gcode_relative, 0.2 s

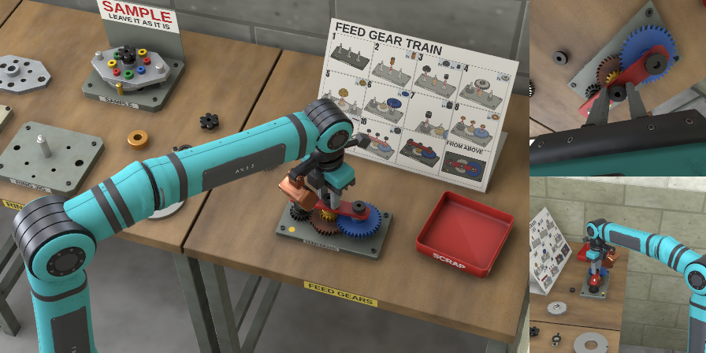R 559 -410 97, 0 0 -100, -46 -89 0, 27. Camera -524 -809 1565, 57 29 -77, 36 -93 -8

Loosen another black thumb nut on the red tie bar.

G91 G1 X-0.3 Y0.7 Z-0.5 A0.4 B-0.2 C1.8 S23.8
